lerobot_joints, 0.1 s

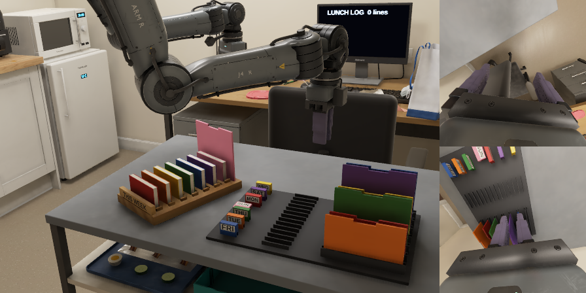R joints 11 -5 8 91 -26 -103 74, 485 -238 1039, -1 1 -100, 83 55 0, 20. L joints 23 4 11 75 0 -99 -11, 555 350 1048, 0 0 -100, 0 100 0, 94. Torso joints 690. Base. Camera -128 -1056 1410, 38 85 -36, 91 -42 -4
{"right_j1.pos": 10.6, "right_j2.pos": -4.6, "right_j3.pos": 8.4, "right_j4.pos": 91.4, "right_j5.pos": -26.1, "right_j6.pos": -102.9, "right_j7.pos": 74.5, "right_grip.pos": 21, "left_j1.pos": 23.0, "left_j2.pos": 4.5, "left_j3.pos": 10.5, "left_j4.pos": 75.2, "left_j5.pos": -0.2, "left_j6.pos": -98.5, "left_j7.pos": -11.2, "left_grip.pos": 100, "t1.pos": 689.6, "forward.pos": 0.0, "left.pos": 0.0, "turn_left.pos": 0.0}

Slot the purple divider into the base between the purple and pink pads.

{"right_j1.pos": 14.8, "right_j2.pos": -2.0, "right_j3.pos": 13.3, "right_j4.pos": 86.1, "right_j5.pos": -27.4, "right_j6.pos": -101.5, "right_j7.pos": 67.9, "right_grip.pos": 21, "left_j1.pos": 23.0, "left_j2.pos": 4.5, "left_j3.pos": 10.5, "left_j4.pos": 75.1, "left_j5.pos": -0.2, "left_j6.pos": -98.5, "left_j7.pos": -11.2, "left_grip.pos": 100, "t1.pos": 689.6, "forward.pos": 0.0, "left.pos": 0.0, "turn_left.pos": 0.0}
